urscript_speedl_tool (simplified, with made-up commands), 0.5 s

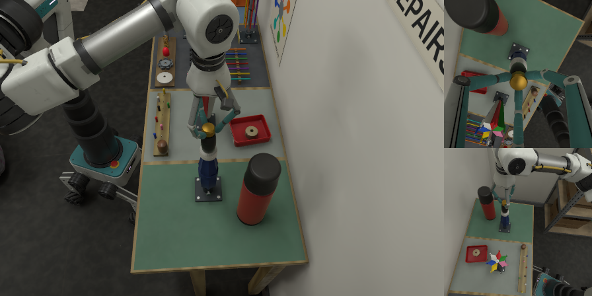R -9 573 428, 0 100 0, -100 0 8, 26, tips 0 -19 199, 18 9 199, -16 10 199. Base. Camera 911, 3 84 54, 100 -4 0

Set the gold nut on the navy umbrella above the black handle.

speedl(in_tool([0.000, -0.001, 0.000, 0.01, 0.00, 2.10]), a=5)
rq_move(239)
set_thumb([0.000, 0.000, 0.000])
set_index([-0.001, 0.003, 0.000])
set_middle([-0.002, 0.002, 0.003])
set_base([0.000, 0.000, 0.000])
